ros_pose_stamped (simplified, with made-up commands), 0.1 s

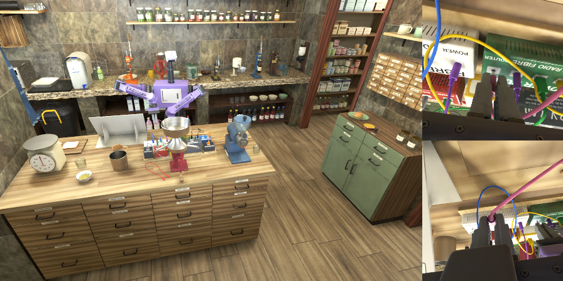R 495 -115 149, 50 11 -86, -23 97 0, 11. L 655 55 89, 53 9 -84, -17 99 0, 11. Base. Camera 2385 272 1128, -85 5 -53, 5 100 1
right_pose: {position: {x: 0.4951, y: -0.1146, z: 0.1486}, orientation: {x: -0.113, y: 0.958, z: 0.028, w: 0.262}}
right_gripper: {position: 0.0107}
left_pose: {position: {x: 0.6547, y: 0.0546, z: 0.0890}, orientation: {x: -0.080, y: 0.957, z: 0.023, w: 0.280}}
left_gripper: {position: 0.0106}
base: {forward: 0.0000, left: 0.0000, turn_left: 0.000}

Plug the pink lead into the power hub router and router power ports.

right_gripper: {position: 0.0000}
left_pose: {position: {x: 0.6549, y: 0.0545, z: 0.0817}, orientation: {x: -0.080, y: 0.956, z: 0.023, w: 0.280}}
left_gripper: {position: 0.0000}
base: {forward: 0.0000, left: 0.0000, turn_left: -0.001}
